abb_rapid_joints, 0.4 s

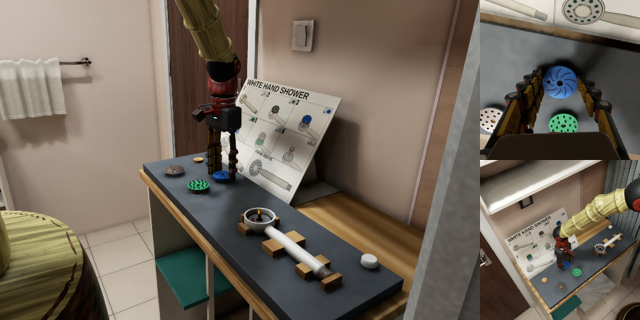R joints -29 35 27 76 0 42 19, 606 320 57, 0 0 -100, 17 -99 0, 55. Torso joints 271. Camera 134 -407 422, 55 75 -36, 81 -58 2
MoveAbsJ [-29.0,34.5,27.1,76.0,0.1,42.1,19.4], vmax, fine, tool0;
g_MoveTo 54.8;
Set_torso [271.4];

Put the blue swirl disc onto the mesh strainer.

MoveAbsJ [-25.6,26.8,28.3,82.6,0.0,42.1,-4.9], vmax, fine, tool0;
g_MoveTo 50.1;
